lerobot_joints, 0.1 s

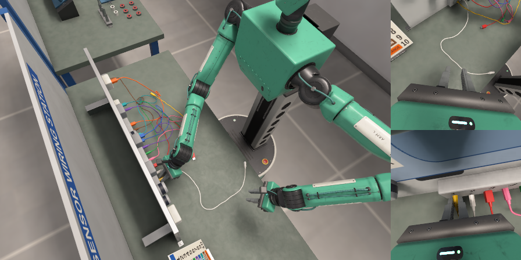R joints 38 -11 -51 63 -4 -72 52, 684 123 56, 57 2 -82, 2 -100 0, 12. L joints 49 100 -83 125 102 -28 -42, 396 418 183, 36 -45 -81, -78 -62 0, 27. Torso joints 715. Base. Camera 753 497 1216, -26 -40 -88, -87 49 3
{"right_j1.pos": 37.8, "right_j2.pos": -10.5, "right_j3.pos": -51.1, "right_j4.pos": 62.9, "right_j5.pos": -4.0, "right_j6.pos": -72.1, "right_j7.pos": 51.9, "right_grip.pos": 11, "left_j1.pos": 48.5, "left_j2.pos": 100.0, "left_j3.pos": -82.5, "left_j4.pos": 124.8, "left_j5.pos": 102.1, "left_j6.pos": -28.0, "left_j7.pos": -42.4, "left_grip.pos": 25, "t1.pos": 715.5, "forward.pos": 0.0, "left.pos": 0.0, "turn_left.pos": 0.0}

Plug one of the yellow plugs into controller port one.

{"right_j1.pos": 37.6, "right_j2.pos": -10.4, "right_j3.pos": -51.2, "right_j4.pos": 63.4, "right_j5.pos": -4.0, "right_j6.pos": -72.3, "right_j7.pos": 51.9, "right_grip.pos": 0, "left_j1.pos": 48.5, "left_j2.pos": 100.1, "left_j3.pos": -82.5, "left_j4.pos": 124.9, "left_j5.pos": 102.1, "left_j6.pos": -28.0, "left_j7.pos": -42.4, "left_grip.pos": 25, "t1.pos": 715.5, "forward.pos": 0.0, "left.pos": 0.0, "turn_left.pos": 0.0}
